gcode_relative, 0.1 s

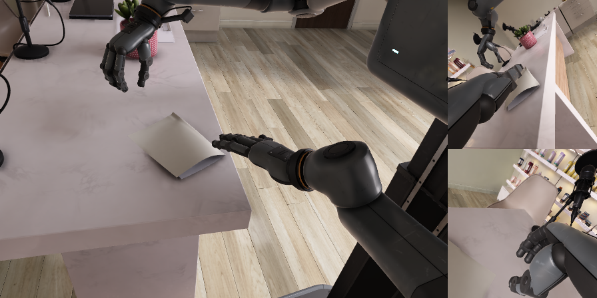R 476 -438 1046, 6 16 -99, 90 43 12, 33, tips 17 22 124, 26 71 125, 6 72 125, -15 72 121. L 291 -126 977, 11 -29 -95, -32 90 -31, 26, tips 58 -103 74, 33 -140 100, 6 -153 102, -22 -144 97. Camera 554 279 1419, -33 -72 -62, -93 35 9

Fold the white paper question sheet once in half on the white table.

T1 G91 G1 X0.0 Y0.0 Z0.0 A0.0 B0.0 C0.0 S33.4
T2 G91 G1 X-0.7 Y1.5 Z0.0 A0.0 B0.1 C-0.3 S26.5
T2 M100 (index) 0.0 2.0 2.0
